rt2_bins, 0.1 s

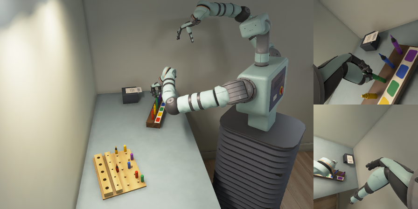R 490 20 496, 0 0 -100, 100 0 0, 81, tips 13 -10 103, 18 89 104, 3 90 105. L 611 147 137, 0 0 -100, -98 -19 0, 3, tips 13 -29 104, 21 -44 105, 5 -46 106. Base. Camera -313 1270 934, 55 -66 -51, -78 -63 -2

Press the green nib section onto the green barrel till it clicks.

0 128 128 128 128 128 128 0 128 128 128 128 128 128 128 128 128 128 128 126 128 128 128 255 128 128 128 128 128 128 128 128 128 128 128 128
